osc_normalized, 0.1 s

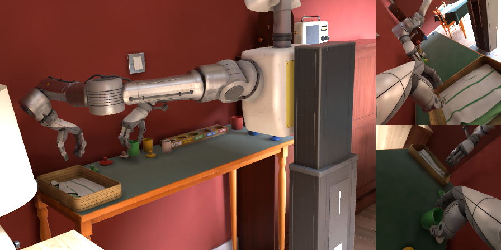R 616 259 83, 17 0 -98, -1 100 0, 43, tips 14 20 134, 26 78 135, 7 80 135, -11 45 61. L 538 571 126, 0 0 -100, 0 100 0, 31, tips 15 -27 134, 25 -75 135, 6 -75 135, -11 -76 132. Base. Camera -878 1259 596, 73 -64 -24, -67 -74 -4

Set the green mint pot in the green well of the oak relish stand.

[0.015, -0.103, 0.075, 0.000, 0.000, 0.000, 0.46, 0.000, 0.000, 0.000, 0.000, 0.000, 0.000, 0.000, 0.000, 0.000, 0.000, 0.000, 0.000, 0.000, 0.000, 0.000, 0.000, 0.000, 0.000, 0.39, 0.000, 0.000, 0.000, 0.000, 0.000, 0.000, 0.000, 0.000, 0.000, 0.000, 0.000, 0.000, 0.000, 0.000, 0.000]
